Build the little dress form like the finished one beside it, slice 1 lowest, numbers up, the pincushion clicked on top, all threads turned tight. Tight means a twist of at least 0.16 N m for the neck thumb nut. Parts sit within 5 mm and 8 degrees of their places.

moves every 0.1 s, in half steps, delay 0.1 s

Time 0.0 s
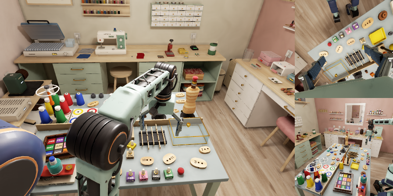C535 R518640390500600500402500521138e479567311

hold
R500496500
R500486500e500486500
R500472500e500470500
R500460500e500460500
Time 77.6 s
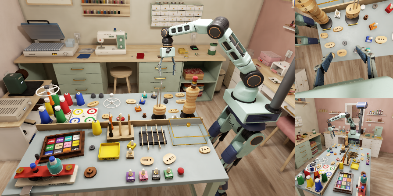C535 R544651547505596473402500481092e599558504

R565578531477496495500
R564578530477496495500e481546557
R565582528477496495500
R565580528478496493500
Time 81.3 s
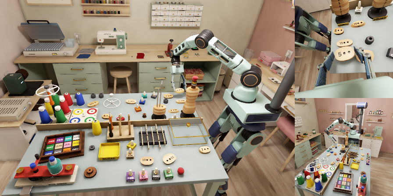C535 R571684554515578440403500476078e593581533

R460422440498504499500
R458422439498504499500
R458422439498504499500
R458424439497504501500
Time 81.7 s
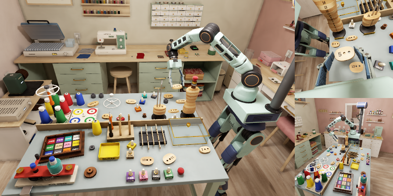C535 R562667541514578439402501479078e595569522

R460424440497504501500
R458422439500504500500
R456424438500506500500
R457426436
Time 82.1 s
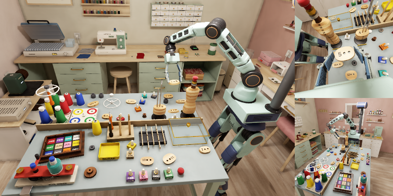C535 R552650527511579439402501482078e599560513

R459426437497504501500
R456428438497506501500
R456430435
R454432434500504500500
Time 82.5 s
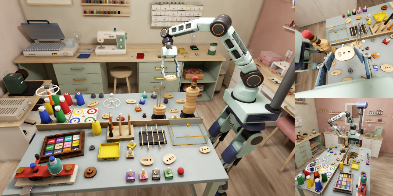C535 R543634513509578438401500486078e603555505

R452440430500506500500
R449448426499506502500e497498467
R452464430497506501500
R458484439
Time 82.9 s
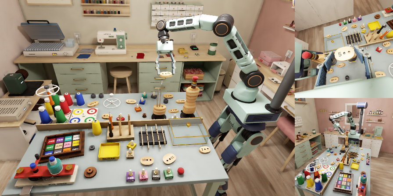C535 R532621497506578438401500490078e603553498

R474508463
R489522484499502502500
R498518496
hold
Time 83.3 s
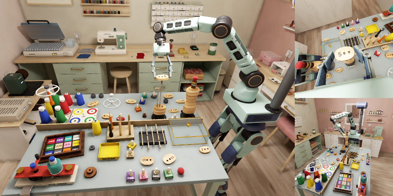C535 R527623490505578437400500492078e601554495

hold
R499504502502502501500
R501510503
R501514503
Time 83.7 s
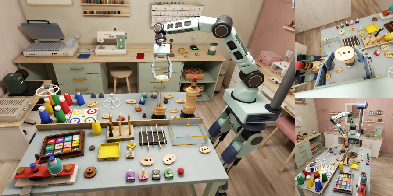C535 R527624490504578438400500493078e601554495

R500516500501500498500
R500520500
R500522500
R500524500
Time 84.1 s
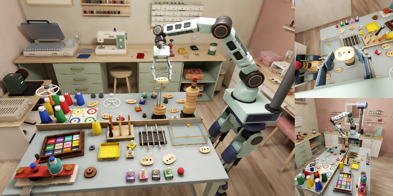C535 R527628490505578438400500493078e601555495

R498524499
R498518499
R500512500
hold
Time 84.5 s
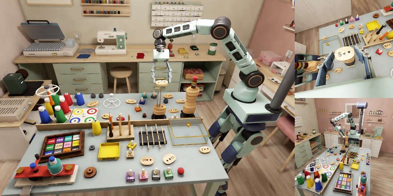C535 R527632490505578438400500493078e599556495

R502502501
hold
R502502504
hold
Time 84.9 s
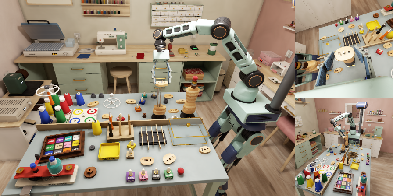C535 R527633490505578438400500493078e599556495

hold
R502502501
R500504500
hold
hold
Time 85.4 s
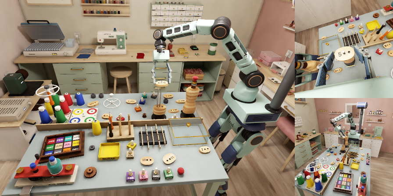C535 R527633490505578438400500493078e599556495

hold
R500518500
R500536500
R500538500
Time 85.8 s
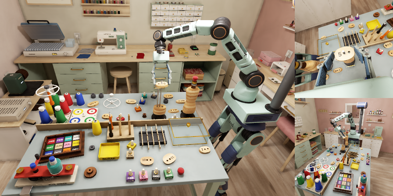C535 R527636490505578438400500493078e599556495

R500532500
R500536500
R500546500
R500564500
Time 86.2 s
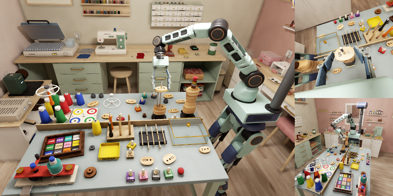C535 R527645490505578438400500493078e597558495

R500584500
R499596502
R499594502e469538500
R500580500e473534498
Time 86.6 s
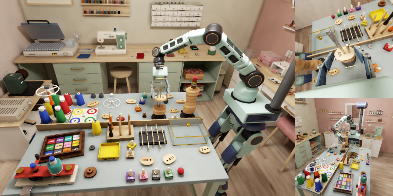C535 R527663491505578438400501492078e591564497

R501568498
R500544500
R500524500
R500510500
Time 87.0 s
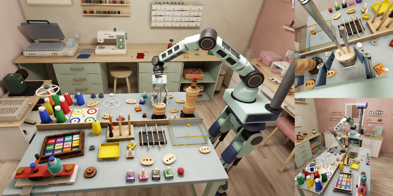C535 R527676491505578438400500492078e586571497

hold
hold
R500504500501500498511
hold
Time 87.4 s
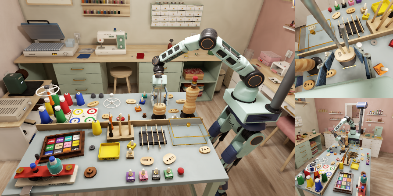C535 R527676491504578438400499493078e586571497

hold
hold
R502490508
R500472523
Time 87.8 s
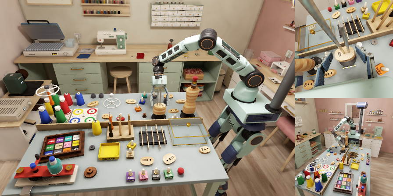C535 R527676491505578438400500493089e586571497

R495462546504500500500
R489466566513502501500
R486482579525502501500
R486500579532502501500
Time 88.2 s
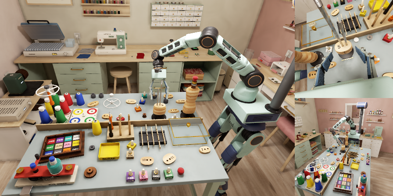C535 R526669502503583444400500494089e588569499

R487510574532502501500
R484512575532502501500
R486512569529502502500
R492510547522502502500
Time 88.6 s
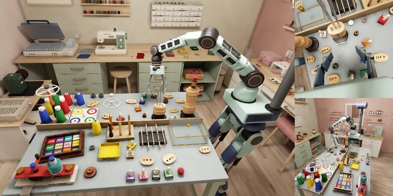C535 R522671519502594465400500495089e587570498

R495506527515502502500
R497500512
hold
R500500500
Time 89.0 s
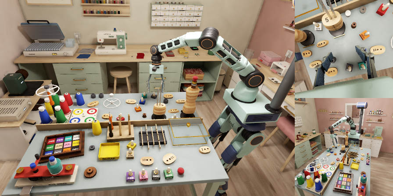C535 R521672524501596474400500496089e587570496

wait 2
B499498501
B498495503
B498492505
B497489507
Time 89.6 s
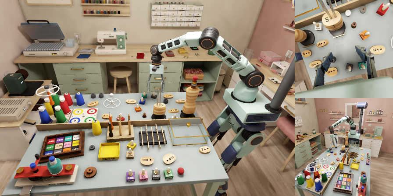C535 R522672525501597474400500495089e587570497

B496486508
B496483510
B495481511
B494480512
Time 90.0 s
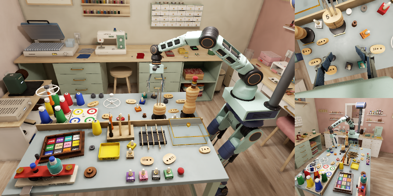C535 R522671527502597474400500493089e588570501

B494477514
B493474516
B492472517
B492471517
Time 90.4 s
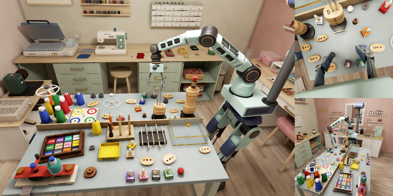C535 R522672531503597474401500489089e590570508

B492469518
B492467519
B491465521
B491465521
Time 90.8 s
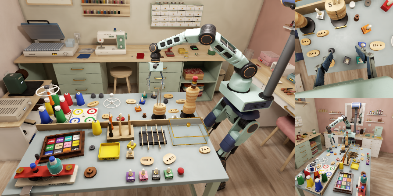C535 R522672537504597474401500483089e591570517

B490464522
B490463522
B490461523
B490461523
